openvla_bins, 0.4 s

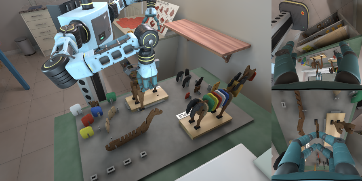R 48 -13 603, 7 73 68, -40 -60 69, 0, tips 19 -5 130, 19 9 131, -19 5 129, -19 -5 129. L 111 -472 1057, 0 95 32, 99 6 -16, 112, tips 19 66 131, 19 -66 131, -19 -66 131, -19 66 131. Base. Camera 1419, -7 -73 -68

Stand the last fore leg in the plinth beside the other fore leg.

170 91 175 128 128 128 0 128 127 129 128 128 127 128 128 128 128 128 128 128 128 128 128 128 128 255 128 128 128 128 128 128 128 128 128 128 128 128 128 128 128
